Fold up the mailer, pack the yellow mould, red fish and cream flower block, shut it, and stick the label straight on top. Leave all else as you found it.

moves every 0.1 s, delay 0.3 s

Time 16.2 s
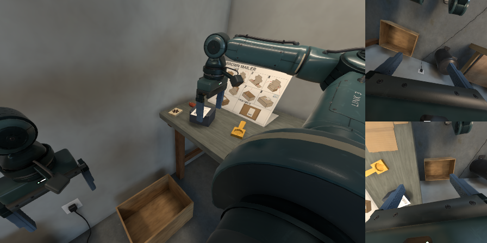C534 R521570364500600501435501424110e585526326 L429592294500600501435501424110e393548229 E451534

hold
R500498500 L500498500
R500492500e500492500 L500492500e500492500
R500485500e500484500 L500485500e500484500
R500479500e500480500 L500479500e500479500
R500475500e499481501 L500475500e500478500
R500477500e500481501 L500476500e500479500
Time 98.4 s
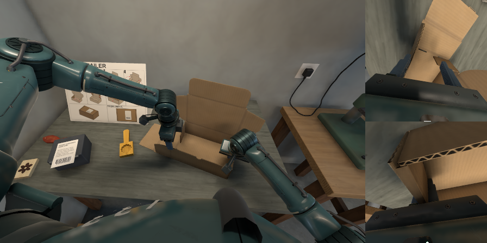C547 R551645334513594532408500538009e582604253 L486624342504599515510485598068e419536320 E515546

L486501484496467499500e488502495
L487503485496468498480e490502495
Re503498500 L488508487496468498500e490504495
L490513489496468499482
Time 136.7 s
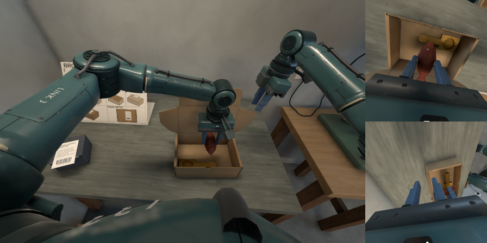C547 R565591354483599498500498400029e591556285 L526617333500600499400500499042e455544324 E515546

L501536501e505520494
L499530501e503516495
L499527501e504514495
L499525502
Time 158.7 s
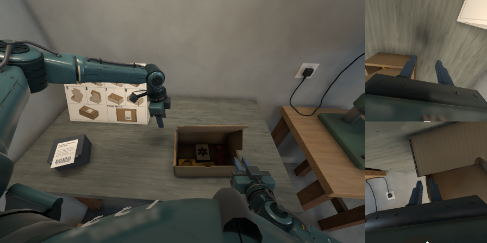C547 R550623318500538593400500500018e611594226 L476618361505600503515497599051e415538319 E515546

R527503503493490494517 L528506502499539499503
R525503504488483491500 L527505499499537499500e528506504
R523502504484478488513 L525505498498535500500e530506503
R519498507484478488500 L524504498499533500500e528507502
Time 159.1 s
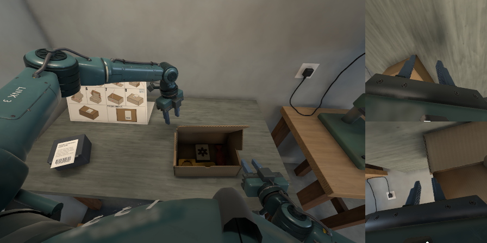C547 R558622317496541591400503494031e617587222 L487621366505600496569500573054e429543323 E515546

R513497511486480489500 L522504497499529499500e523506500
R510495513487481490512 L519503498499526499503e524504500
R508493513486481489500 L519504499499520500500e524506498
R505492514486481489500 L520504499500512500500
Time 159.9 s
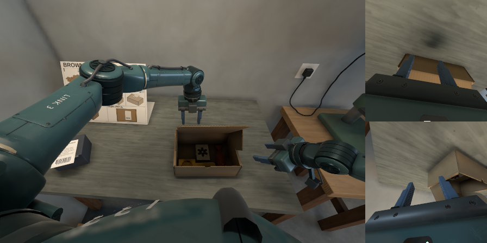C547 R570619326472580554426518435065e629555238 L507625365500599490600500503057e452549323 E515546

R497471492480472485513 L517503499
R498470489480472485500 L509501499
R499472489481473485509 L503500500
R499477491484478487500
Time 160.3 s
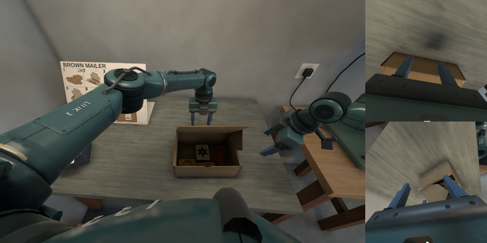C547 R570609328477596517461507408087e624545254 L517627364500599489600500501060e464552321 E515546

R500482493488484490500
R500490496493492495500
hold
hold
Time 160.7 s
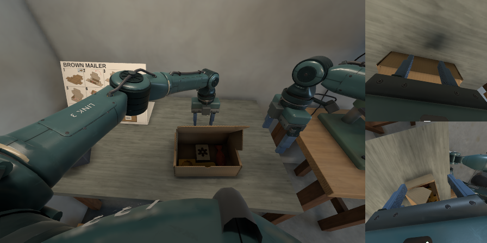C547 R569597323497599486496486401100e614537268 L519627364500599489600500501060e468553320 E515546

hold
hold
R488500500
R475500501500499500500
R466500502
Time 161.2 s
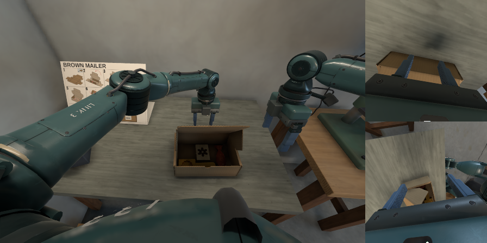C547 R569595323500598482500482402100e612535271 L519627364500599489600500501060e467553320 E515546

R461500502e479497519
R458500502
R457499503
R457499503
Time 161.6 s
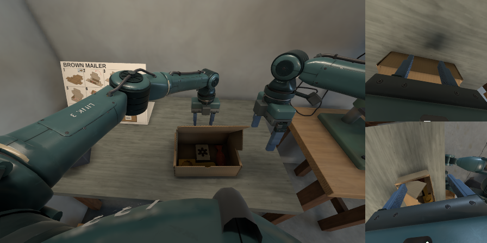C547 R558595323500598482501482402100e607536275 L519627364500599489600500501060e467553320 E515546

R459500502
R459502499501499500500
R460504495e473500514
R468506492e481501509
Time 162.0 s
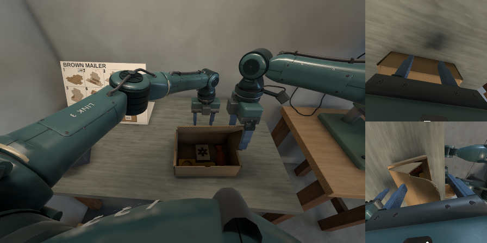C547 R539595324500598482501482402100e596535284 L519627364500599489600500501060e467553320 E515546

R479507490e489501505 L500501499
R489511486 L499504495
R497514484 L498507491
R500516484 L498507490
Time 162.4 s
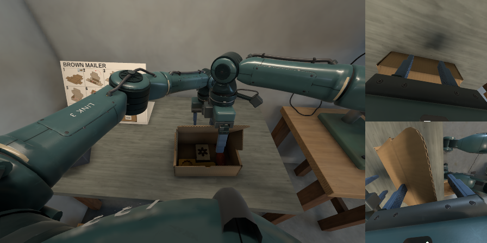C547 R523597322501599483502483401100e585536289 L519627364500599489600500501060e467553320 E515546

R501517485 L498507490e492498503
R501519486499500500500 L498507490500499500500
R501519488 L499507490
R500519490498500500500 L499509493
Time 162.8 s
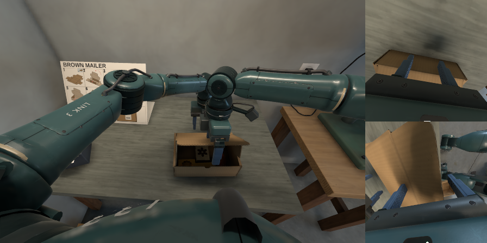C547 R521603315500599484502484401100e586538289 L518630360500599489600500501060e464553321 E515546

R500518493497500500500 L500510496
R500515501 L500507498
R500512509500500500500
R500509511502500500500
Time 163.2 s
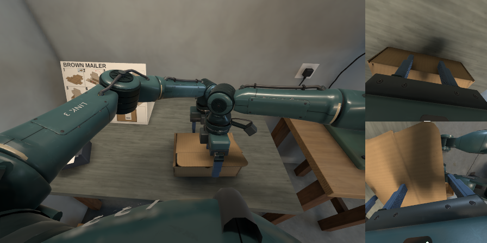C547 R522611310500598482502482402100e588542289 L518634357500599490600500502060e461554321 E515546

R500507509503500500500
R500505508504500500500
R501504507505500500500
R501506505511500500500
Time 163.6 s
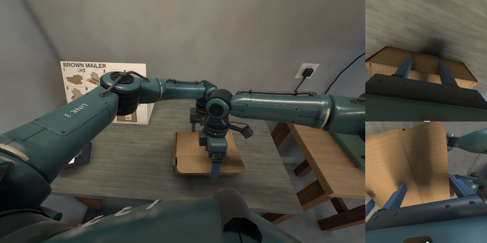C547 R521616313500598482502482402102e586546289 L518634357500600490600500502060e461554321 E515546

R501508504517500500500
R501507504520500500500e509493496
R501504505522500500500e509493496
R501502509522500501500e508496496
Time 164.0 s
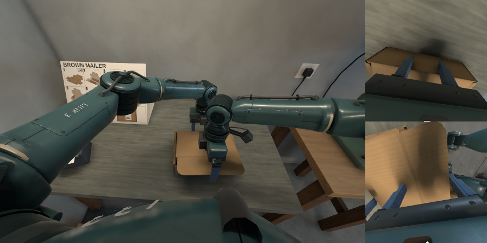C547 R521618313500600493502493400102e587546288 L518634358500600491600500502060e461554321 E515546

R500501514522500501500e504498498
R500500519520500501500
R500500525516500501500
R500501529
